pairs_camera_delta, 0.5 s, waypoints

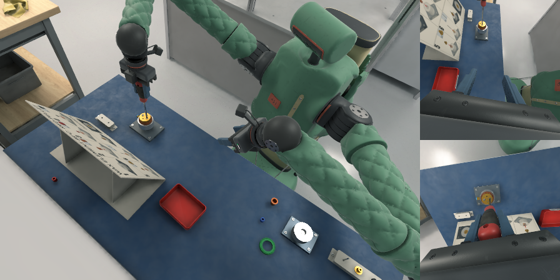R -239 -169 906, -9 55 83, 85 48 -23, 33. L 60 -14 779, -51 -1 86, 73 -53 43, 58. Base. Camera 900, 8 -56 -82

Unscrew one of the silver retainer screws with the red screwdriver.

R: position x=-1 y=+1 z=+2 rotation rx=+4.6 ry=-32.0 rz=-47.4 grip=-33 | L: position x=+0 y=+1 z=+0 rotation rx=+0.0 ry=-0.2 rz=-0.3 | base forward=+0 left=+0 turn_left=+0.0
